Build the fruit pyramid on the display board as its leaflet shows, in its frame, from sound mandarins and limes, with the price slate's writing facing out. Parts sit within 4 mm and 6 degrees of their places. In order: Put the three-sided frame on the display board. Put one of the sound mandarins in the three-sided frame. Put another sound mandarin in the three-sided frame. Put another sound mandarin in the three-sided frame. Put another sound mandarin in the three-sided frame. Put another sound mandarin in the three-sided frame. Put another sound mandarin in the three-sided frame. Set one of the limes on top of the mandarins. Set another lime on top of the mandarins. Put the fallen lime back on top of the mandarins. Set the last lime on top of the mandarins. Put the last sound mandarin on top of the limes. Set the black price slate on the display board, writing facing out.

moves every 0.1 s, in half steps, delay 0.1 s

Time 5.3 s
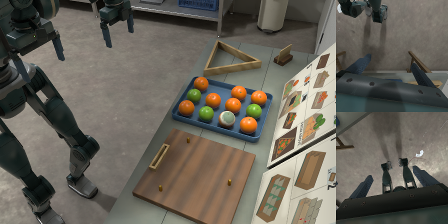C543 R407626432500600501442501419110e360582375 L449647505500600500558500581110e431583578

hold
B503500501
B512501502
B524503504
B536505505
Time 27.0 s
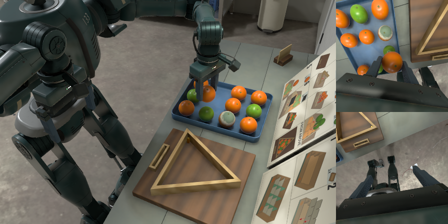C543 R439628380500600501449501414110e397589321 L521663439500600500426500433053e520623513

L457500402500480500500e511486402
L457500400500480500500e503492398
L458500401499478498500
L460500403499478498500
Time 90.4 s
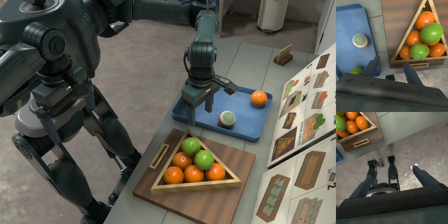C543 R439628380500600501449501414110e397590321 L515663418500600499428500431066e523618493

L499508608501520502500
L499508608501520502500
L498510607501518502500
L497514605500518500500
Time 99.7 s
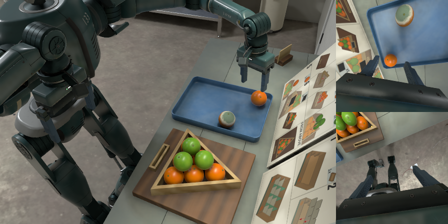C543 R439628380500600501449501414110e397589321 L565668456510599497436509577069e518615521

L518532517
L504520502
L502508499
hold
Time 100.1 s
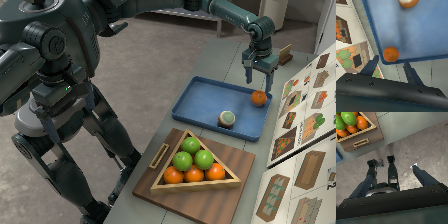C543 R439628380500600501449501414110e397589321 L570675462511599497436509577069e518617523

hold
hold
L502514499499500498494
L506530498
L509548498
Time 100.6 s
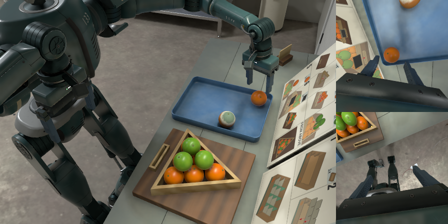C543 R439628380500600501449501414110e397589321 L570676461511599497436510577064e518618523

L508554497
L506546498
L504532499
L503516500
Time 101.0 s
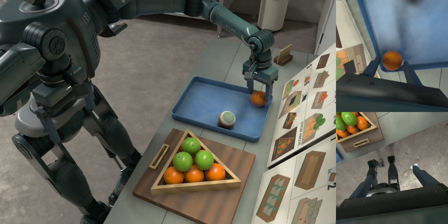C543 R439628380500600501449501414110e397589321 L572686461511599497436510577063e518621521

hold
hold
L500498500499502498487
hold
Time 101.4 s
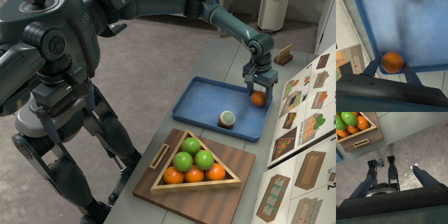C543 R439628380500600501449501414110e397589321 L572688461512599497436510577063e518622520

L500500500500500500500
hold
hold
hold
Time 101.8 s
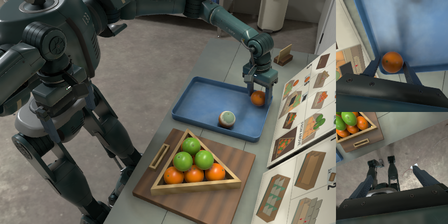C543 R439628380500600501449501414110e397589321 L572688461512599496437510577062e518622520

hold
hold
hold
hold
L497482500
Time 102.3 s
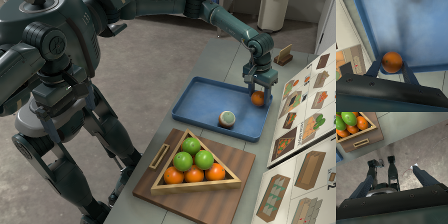C543 R439628380500600501449501414110e397589321 L572688461512599496437510577053e518622520

L494462499
L488434497
L478416491501500502500
L466410475500498503500
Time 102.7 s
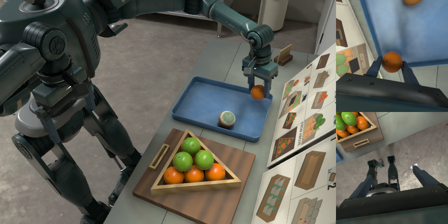C543 R439628380500600501449501414110e397589321 L570678460512599496437510577053e518619522

L456418461501498504500e507468490
L445436444501498504500e510474477
L438452431502498503500e514478465
L434470422501498504500e515490454
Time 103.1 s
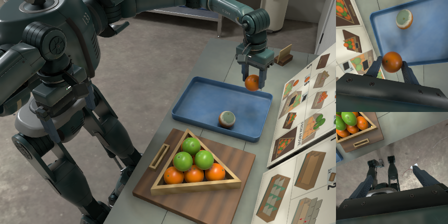C543 R439628380500600501449501414110e397589321 L561662451510599497435509576053e519613520

L434480419501498504500
L433486418501498504500
L433486418501500504500
L435486416501500504500
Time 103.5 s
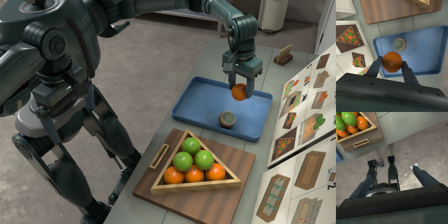C543 R439628380500600501449501414110e397590321 L546658434507600498434506575053e522612510

L435486416501498504500
L433486418
L433486418500498503500
L433486418501498504500
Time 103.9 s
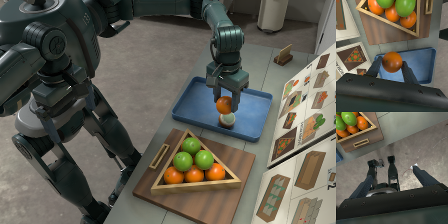C543 R439628380500600501449501414110e397590321 L532655417505600499433504574053e523611495

L433488418
L434488419500498503500
L434490419500498503500
L438494424501498504500
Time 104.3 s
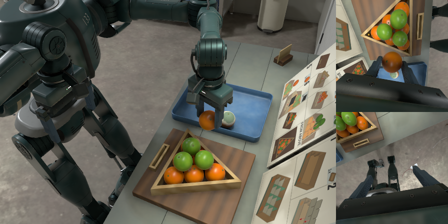C543 R439628380500600501449501414110e397590321 L518653400502600499432502573053e522610477

L445500434
L464506455
L482512476
L494510492
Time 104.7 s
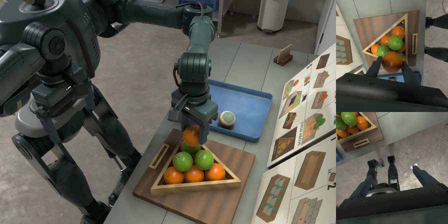C543 R439628380500600501449501414110e397590321 L509653388501600500431500573053e517609463

hold
L499500498
hold
hold
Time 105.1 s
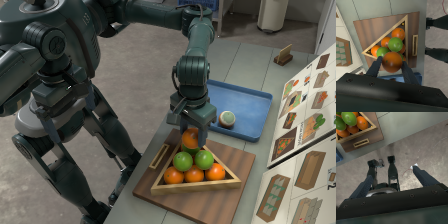C543 R439628380500600501449501414110e397590321 L508654387501600500431501573053e516609462

hold
L503518500501500502500
L504534499
L502538499
L499526498500500500508
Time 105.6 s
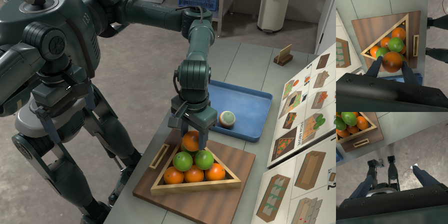C543 R439628380500600501449501414110e397590321 L508658387500600500431500573053e516611462

L500514500
hold
hold
hold
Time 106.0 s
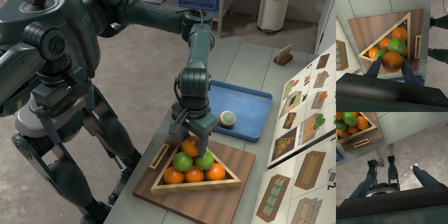C543 R439628380500600501449501414110e397590321 L508662387500600500431500573053e516613462

hold
hold
hold
L500480500
L500454500
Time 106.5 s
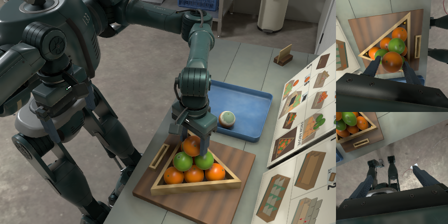C543 R439628380500600501449501414110e397590321 L508661387500600500431500573061e516613462

L499426498
L497410500
L497418500e495444496
L500440500e494446499
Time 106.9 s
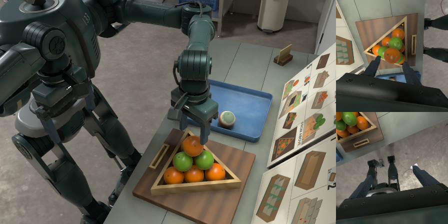C543 R439628380500600501449501414110e397590321 L508648387500600500431500573061e516606461

L500468500e497468502
Le498488501
hold
hold
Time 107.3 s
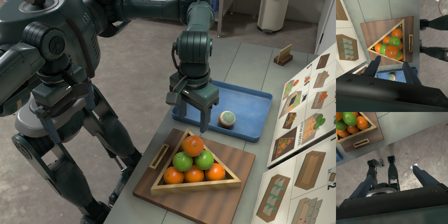C543 R439628380500600501449501414110e397590321 L508639387500600500431500573061e515599461

hold
hold
B501502500
B507508500
B515516501
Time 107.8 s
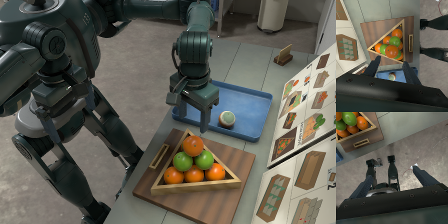C543 R439628380500600501449501414110e397590321 L508640387500600500431500573061e515599461

B523524501
L506502501 B528529501
B530531501
B529530501
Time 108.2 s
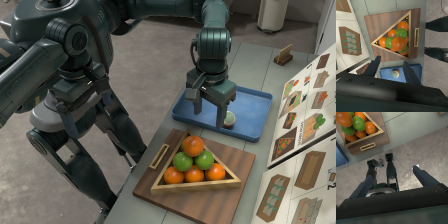C543 R451628383500600501449501414110e409590324 L520640391500600501431500573061e527599464

B524526501
B518520501
B510511500
hold
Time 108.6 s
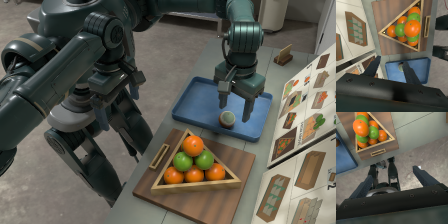C543 R467628388500600501449501414110e424590329 L536640395500600500431499572061e542599469

hold
hold
hold
hold
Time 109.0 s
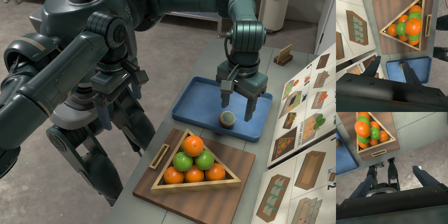C543 R467628388500600501449501414110e425590329 L536640395500600501431500572061e543599469

hold
hold
R498500481 L509502516500500500479
R494500459 L519506536
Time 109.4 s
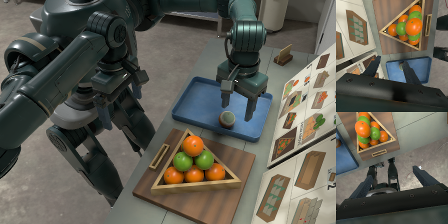C543 R467628388500600501449501414110e425590329 L536640396500600501431500572060e543599469

R490500430 L536512561
R487500410 L546514581500502500500
R484500399 L554516595
R485500396 L555516596
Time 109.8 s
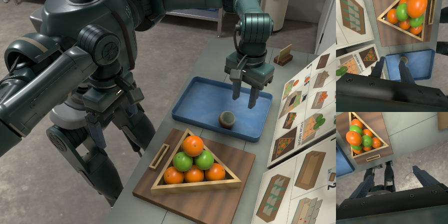C543 R465628372500600501449501414110e413596327 L544642409500600500432500573040e548601481

R485500394 L556516598
R485500394 L556516598501502502500
R485500394 L554516599
R486500401 L556516598500502500500
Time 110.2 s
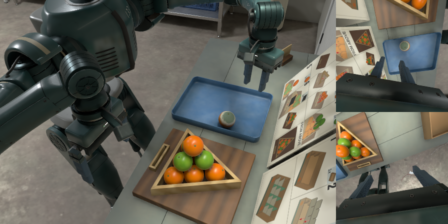C543 R462628350500600502449501414110e398602328 L556645430500600500432500574040e551604502

R488500421 L556516598
R492500443 L556518598
R497498470 L555516596
L556516598500502500500
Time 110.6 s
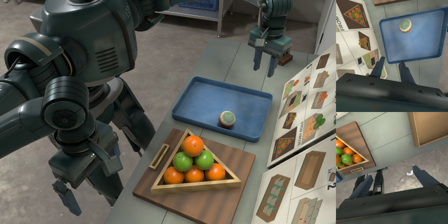C543 R459628335500600501449501414110e392604330 L568649451500600500433500574040e549607521

L556516598
L556516598
L556516598500502500500
L555516596
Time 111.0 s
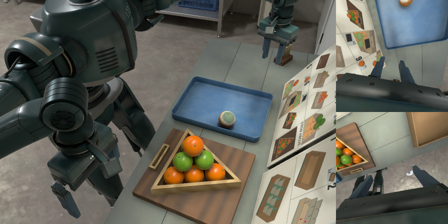C543 R459628335500600501449501414110e392604330 L580652471500600500434500575040e544609535

L556518598e480498543
L556516598
L556516598
L554516599502502499500
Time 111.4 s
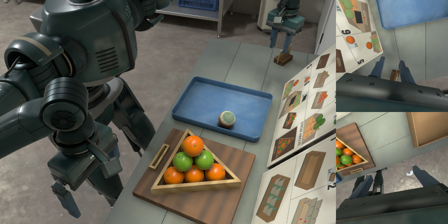C543 R459628335500600501449501414110e392604330 L592656492499600500434500575040e539609544

L556516598
L555516596499502498500
L554520595
L554526595
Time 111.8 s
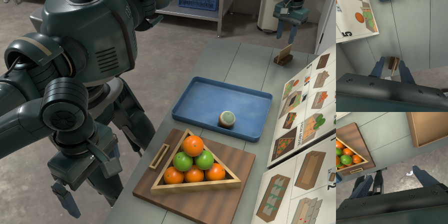C543 R459628335500600501449501414110e392604330 L604659513499600499435500576040e537610547

L551536584
L543544570502502499500
L528542544
L512534516
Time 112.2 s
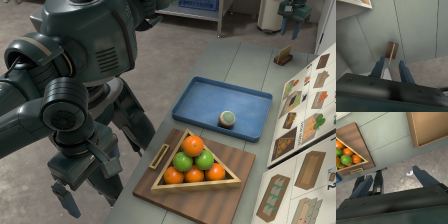C543 R459628335500600501449501414110e392604330 L613666528499600500436500577040e539612544

L503520500
hold
hold
L502500499
hold
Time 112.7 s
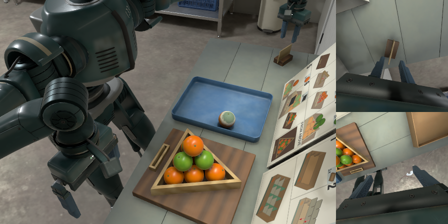C543 R459628335500600501449501414110e392604330 L614671531499600500436500577040e540613543

hold
L500500500
hold
L500502500500500500476
L496514495
L496530491
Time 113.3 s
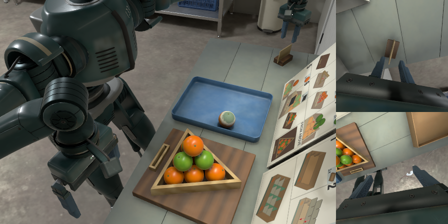C543 R459628335500600501449501414110e392604330 L614671530500600500436500577034e540613542

L496546491500500497500
L497554492
L498548497
L500534497
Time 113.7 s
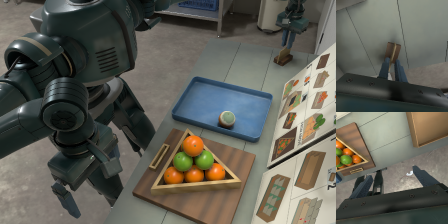C543 R459628335500600501449501414110e392604330 L613680529501600500436500577016e539616543

L499516498
L500504500
hold
L500500500500500500484
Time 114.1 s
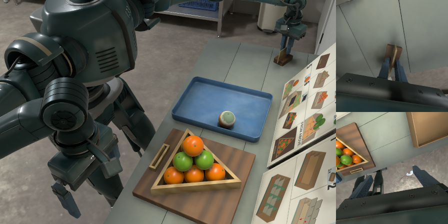C543 R459628335500600501449501414110e392604330 L613684528501600500436500577016e539618543

hold
hold
hold
hold
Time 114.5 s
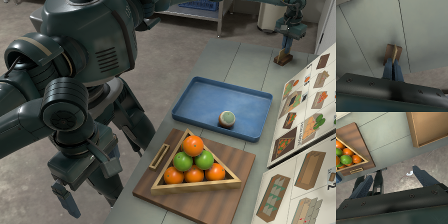C543 R459628335500600501449501414110e392604330 L613684528501600500436500577003e539618543

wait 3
L500492500
L500480500
L500466500
L499452498
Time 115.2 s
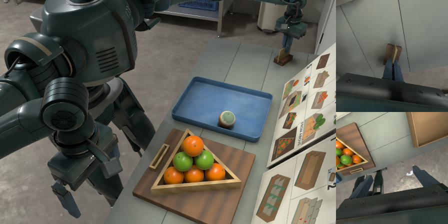C543 R459628335500600501449501414110e392604330 L613683528501600500436500577003e539617543

L496428495498498501500
L487408490498496501500
L471404474501496502500e488464524
L455414456501494502500
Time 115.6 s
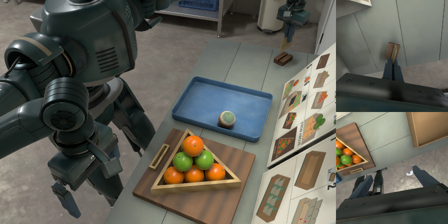C543 R460628335500600501449501414110e392604330 L612668527501600499435501576003e538613545

L440438440500494503500
L429458428498494501500
L424472422498494501500
L422476419500494503500
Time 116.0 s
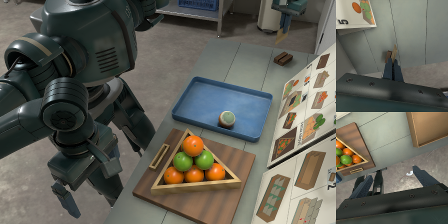C543 R459628335500600501449501414110e392604330 L601653516501600500432501573003e534608551

L420478417500494503500
L419480418500494503500
L420480420498492501500
L422480419498492501500
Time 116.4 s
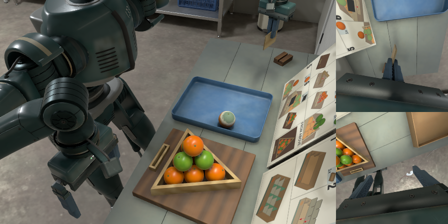C543 R459628335500600501449501414110e392604330 L584648499501600501429500570003e532608553

L420480417500494503500e516488478
L420480417500494503500
L420480417500494503500
L422480419500494500500
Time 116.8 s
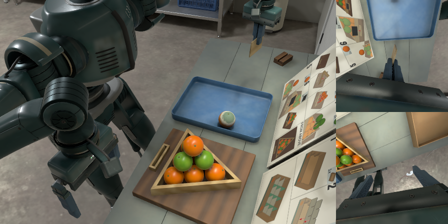C543 R459628335500600501449501414110e392604330 L567644483501600500425500566003e535606549

L422482419500494500500
L419484418500494503500
L419488418500494503500
L422492419500494500500e532484426
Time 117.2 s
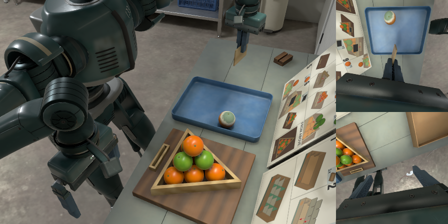C543 R459628335500600501449501414110e392604330 L550640466501600500422500563003e542604538

L422496419500494500500e529480418
L420498420500494500500e524480409
L420500420498494501500e518484401
R500500500 L420502417498492501500e513484398
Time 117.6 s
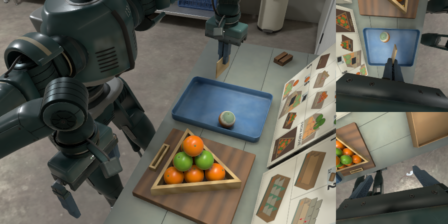C543 R459628335500600501449500414110e392604330 L533639449501600501419500559003e548600521

L422502419500492500500
L422500419500494500500
L420500420500494500500
L420500420498494501500
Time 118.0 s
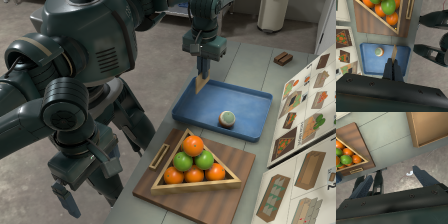C543 R459628335500600501449501414110e392604330 L516639432501600501417500555003e550597498

L419500418498494501500
L422502419497494500500
L422508419499494498500
L426520421500494500500
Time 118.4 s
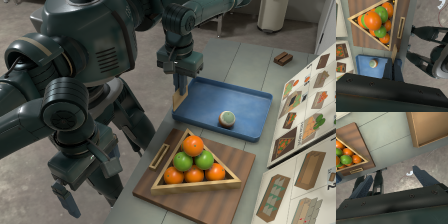C543 R459628335500600501449500414110e392604330 L501639417500600501414500552003e544594475

L438550434500492500500
L453578450497492500500
L476590471497494500500
L492588489498496501500
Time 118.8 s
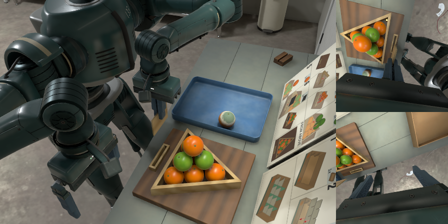C543 R459628335500600501449501414110e392604330 L486649401501600501412500547003e535597458

L500566497
L501540502
L500518500
L501508502
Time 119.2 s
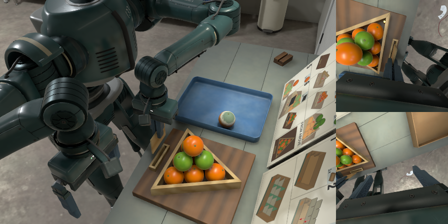C543 R460628335500600501449501414110e392604330 L484662399500600500411500545003e535604456

hold
hold
hold
L500522500
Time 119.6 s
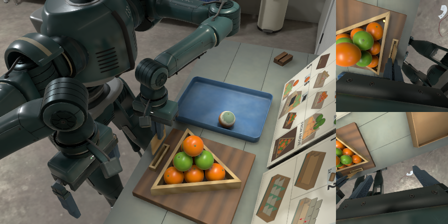C543 R459628335500600501449501414110e392604330 L484664400500600500411500545003e535604456

L498544501
L497556500
L498552501
L500542500
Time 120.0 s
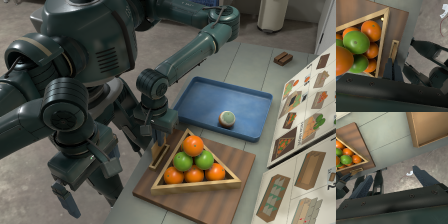C543 R459628335500600501449501414110e392604330 L484671400500600500411500545003e535608455

L500530500
L500524500
L503522500
L502514499
